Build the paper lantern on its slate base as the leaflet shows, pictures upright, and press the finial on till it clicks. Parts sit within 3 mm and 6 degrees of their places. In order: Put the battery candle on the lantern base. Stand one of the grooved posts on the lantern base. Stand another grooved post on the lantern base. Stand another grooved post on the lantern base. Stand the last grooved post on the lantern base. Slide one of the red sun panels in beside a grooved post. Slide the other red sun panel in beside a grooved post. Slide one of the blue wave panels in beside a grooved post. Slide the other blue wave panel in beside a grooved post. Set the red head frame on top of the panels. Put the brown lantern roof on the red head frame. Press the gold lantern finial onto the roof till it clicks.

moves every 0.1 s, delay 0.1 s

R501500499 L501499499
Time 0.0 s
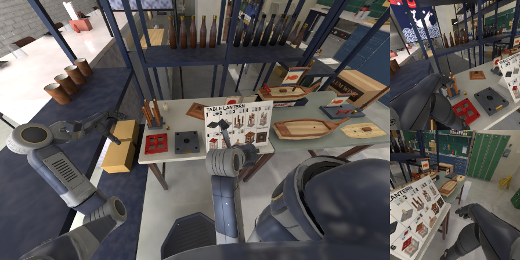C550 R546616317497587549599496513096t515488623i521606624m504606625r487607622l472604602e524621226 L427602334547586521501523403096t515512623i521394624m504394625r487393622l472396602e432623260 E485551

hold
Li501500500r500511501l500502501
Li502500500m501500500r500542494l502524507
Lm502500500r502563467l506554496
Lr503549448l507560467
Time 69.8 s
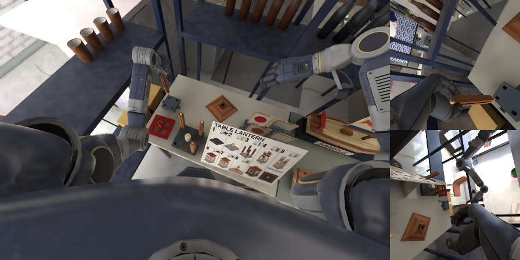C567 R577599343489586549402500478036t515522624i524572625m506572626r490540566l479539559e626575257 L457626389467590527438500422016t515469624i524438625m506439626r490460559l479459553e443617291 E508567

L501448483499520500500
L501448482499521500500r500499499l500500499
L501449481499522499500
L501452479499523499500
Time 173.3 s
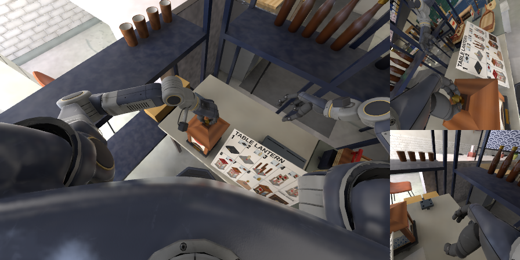C567 R594617321450587498495500600059t515510625i524583625m507583625r490540566l479539560e627566218 L516629315503600508400504498012t515466624i524438625m506439625r490457556l478458551e411588306 E508567

hold
L499501500
L499503499
L499502499
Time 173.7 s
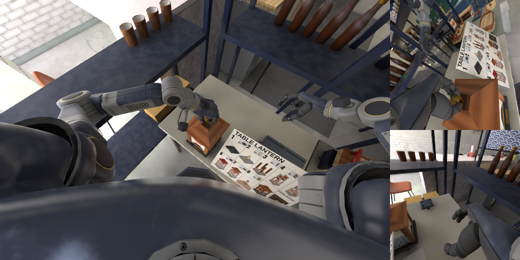C567 R594617321450587498495500600059t515510625i524583625m507583625r490540566l479539560e627566218 L516629315503600508400504498012t515466624i524438625m506439625r490457556l478458551e411589305 E508567

hold
hold
L499500499
hold
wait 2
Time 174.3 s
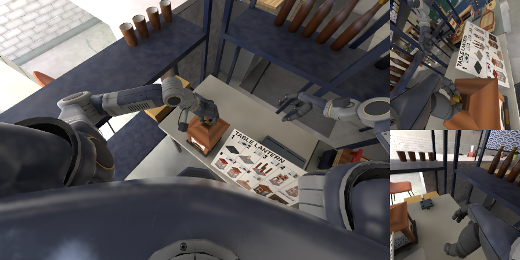C567 R594617321450587498495500600059t515510625i524583625m507583625r490540566l479539560e627566219 L516630315504600508400504498013t515467624i524438625m506439625r490457556l478458551e411589305 E508567

L499501499
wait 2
Lt500494498i500503499m500504498
L498500499t500500501i500500501m500501500
Lt500501500i500498500m500498500
L499500499t500502500i500497500m500497500
L499500499t500504500i500496500m500496500
L499498499t500509500i500491500m500492500r500501502l500501501
L499490498t501517500i500484500m500485500r500502504l500500503
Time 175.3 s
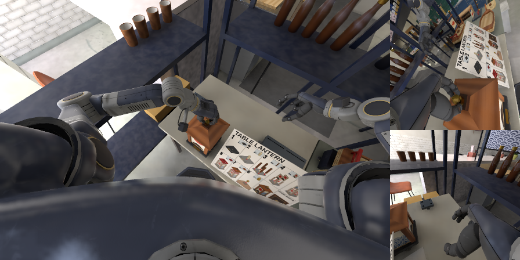C567 R594617321450587498495500600059t515510625i524583625m507583625r490540566l479539560e627566219 L516630315503600508400504498021t514470624i524434625m506435625r490457556l478458551e411589305 E508567

L499482497t501514500i500489500r500501503l500501503
L498475496r500501506l501502505e499487508
L497472493l501502504e499485509
L496472484r500501505l500500503e500487507
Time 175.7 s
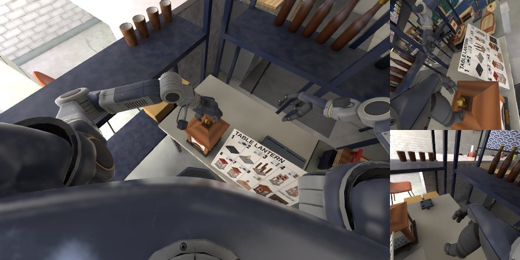C567 R594617321450587498495500600059t515510625i524583625m507583625r490540566l479539560e627566219 L515621314504600508400504498049t515485624i524421625m506421625r490459562l478460556e411584308 E508567

L495474477r500500502l500500502e500490506
L495476474r500500502e501491506
L495480474r500500501e502491506
L496486480l501500501
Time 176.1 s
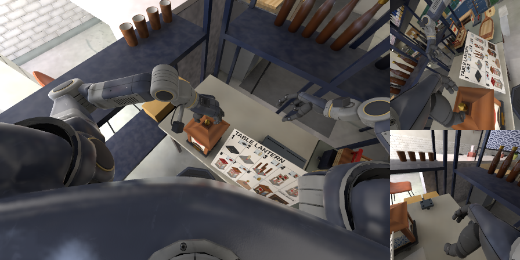C567 R594617321450587498495500600059t515510625i524583625m507583625r490540566l479539560e627566219 L514610305504600508400504498050t515486624i524421625m506421625r490460566l478461559e411580311 E508567

L497491487
L498495493
L499498497
hold
